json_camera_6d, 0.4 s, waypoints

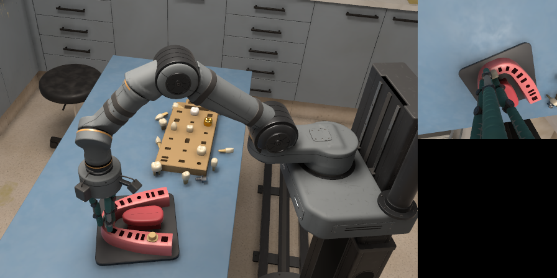R -269 220 1194, -5 78 63, -46 -57 68, 23. Base. Camera 1869, 5 -77 -64
{"arm": {"position": [-0.269, 0.220, 1.194], "rotation": [-0.885, 0.257, -0.387, -0.462, -0.573, 0.677], "gripper": 0.023}, "base": [0.000, 0.000, 0.000]}

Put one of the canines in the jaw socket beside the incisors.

{"arm": {"position": [-0.267, 0.203, 1.181], "rotation": [-0.885, 0.256, -0.390, -0.463, -0.574, 0.675], "gripper": 0.023}, "base": [0.000, 0.000, 0.000]}
